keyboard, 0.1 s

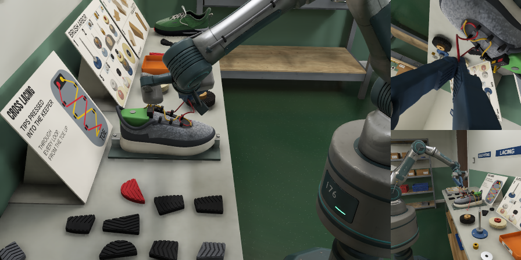R -12 468 895, -1 66 75, -98 14 -14, 0. Base. Camera 1502, 1 54 84, 100 -2 0

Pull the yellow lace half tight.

> a10 r3 s1 k2 q1 l1
